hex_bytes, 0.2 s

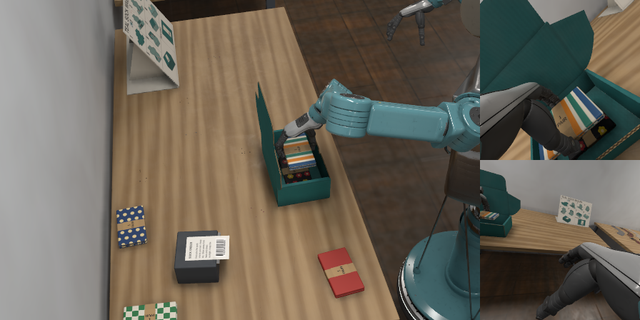R 471 1148 1674, -16 91 -39, -93 0 37, 91, tips 15 -6 125, 21 100 126, 4 100 126. L 84 1234 1266, 0 100 0, 99 0 16, 75, tips 15 -2 124, 21 -92 126, 4 -92 125. Base. Camera 2119, -5 71 71, 100 7 0

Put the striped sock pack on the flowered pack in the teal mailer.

8008008008008008000DA8008008008008008008008008008057E49F68008008005E9800800800800800800800800800800800800
